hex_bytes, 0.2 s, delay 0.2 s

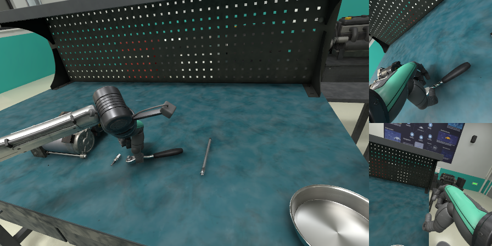R 308 134 239, -20 78 59, 47 -45 76, 23, tips 17 20 106, 16 74 107, 6 44 74, -10 40 66, -21 39 60. L -156 339 419, -4 100 -1, 16 0 -99, 14, tips 17 -26 106, 17 -68 108, 6 -43 74, -10 -40 66, -22 -39 59. Head 19 13. Camera 1156, -5 51 86, 99 10 0

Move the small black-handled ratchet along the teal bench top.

800800800800800800C2680080080080080080080080080080080080080080080082D8068277E07FB7E3DA4800800800800800800800800800800800800800800800800800
